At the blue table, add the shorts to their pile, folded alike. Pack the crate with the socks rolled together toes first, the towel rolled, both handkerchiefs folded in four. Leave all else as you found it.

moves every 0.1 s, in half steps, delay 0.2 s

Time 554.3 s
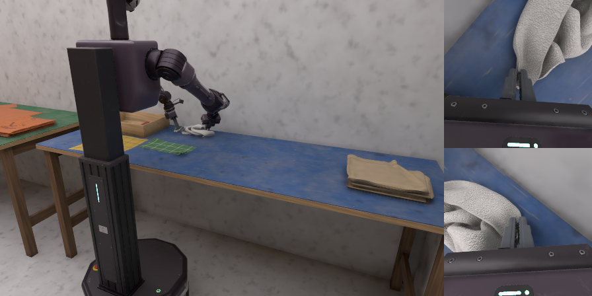C521 R475636711474579555591502541004e489570598 L429637716535594506524498403005e355570656

R492466478503484484500 L496464486514522499500
R493468476503482484500 L495466491516524500500
R495470475502480481500 L495470488516524500500
R493472474502480481500 L495472488516524500500
R493472471502480481500 L495472488517524498500
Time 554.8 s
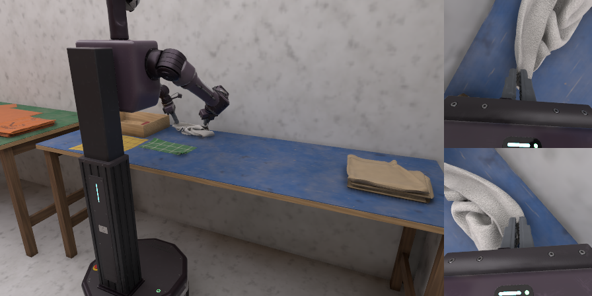C521 R473626705478582553583487554004e495570593 L428627713536592512504512401005e348572655

R493474471502480481500 L493472489517526498500
R493478471502480481500 L495476488516526500500
R493480468502480481500 L496478489516524500500
R494482469502480481500 L496480489516524500500
R494488472501484486500 L495484491514520499500
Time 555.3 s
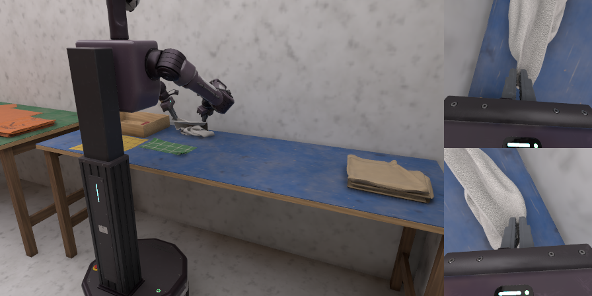C521 R472619697483584552568472568004e501568588 L427619710540590517481527406005e341572655

R497492479500490490500 L495492493510514500500
R497498487499494494500 L498498496
L498500499503502500500
hold
hold
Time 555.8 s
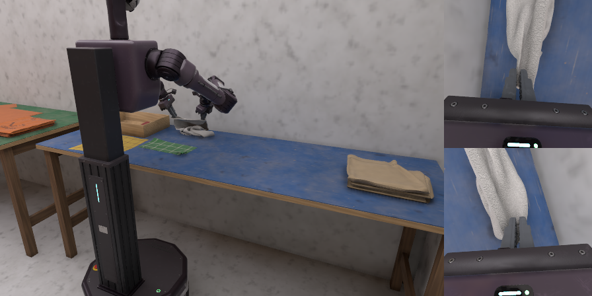C521 R471617693486585551559466574004e503567586 L426617709543588520470534411005e337572654

L498500499
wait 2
R498498499
R498492499e500490503 L498494499e504492501
R500482497e502478501 L498482499e504482501
R500470497e502468501 L500470497e503468503
R500460497e500462503 L498460496e503460503
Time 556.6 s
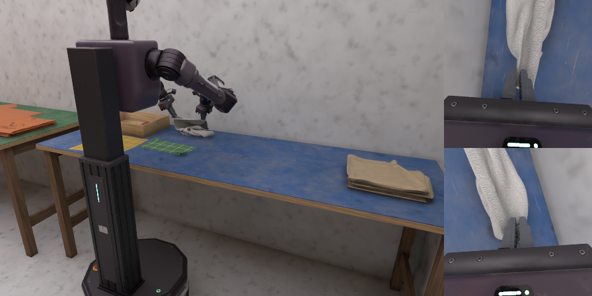C521 R471616693486585551559466574004e503565587 L426616709543588520471534411005e337570654

R501452498e500456503 L498450499e505456504
R501452498e500456503 L498452499e505456504
R500458497e500458503 L500460497e503458503
R500462497e499460502 L500464497e502458501
R500462497e499460502 L498462499e502458501
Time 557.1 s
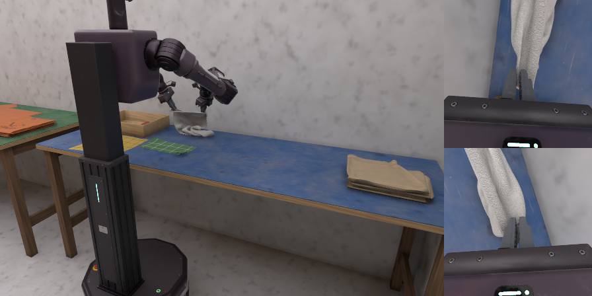C521 R471604693486585551559466573004e503554587 L426604709543588520471534411005e337559654

R498460499e499458502 L498460499e502458501
R498460499e500458503 L497460497e502458501
R500460497e500458503 L498460499e503458503
R500460497e499460502 L498460499e503458503
R500462497e499460502 L500460497e504458501
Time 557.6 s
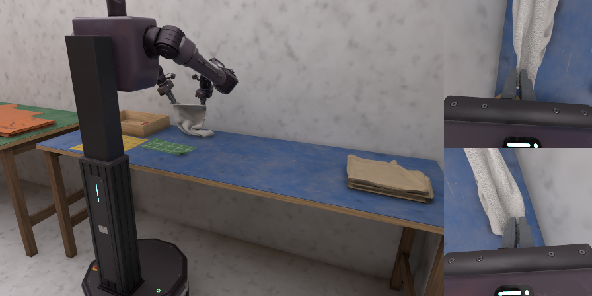C521 R471592693486585551559466574004e503542587 L426593709543588520471534411005e337548654

R500462497e499458502 L500460497e503458500
R500458497e499456502 L500458497e502456501
R500460497e499456502 L498460499e502456501
R500462497e499458502 L498462499e502458501
R501466498e500460500 L497468497e501460498
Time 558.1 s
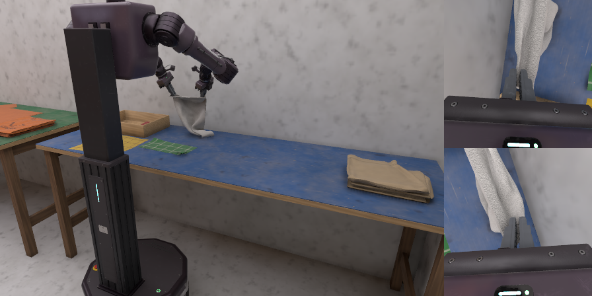C521 R471581693486585551559466574004e503531587 L426581709543588520471534411005e337536654

R501476498e498466499 L498478496e501468498
R500490497 L498488499
hold
L498500499
hold
